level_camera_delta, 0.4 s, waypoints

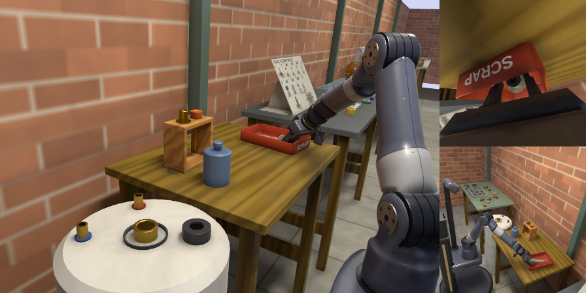R 276 392 1189, -40 75 52, -79 1 -61, 45. Base. Camera 402, 2 34 94, 100 -5 0

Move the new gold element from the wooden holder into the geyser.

R500490499500499500500 B500500500
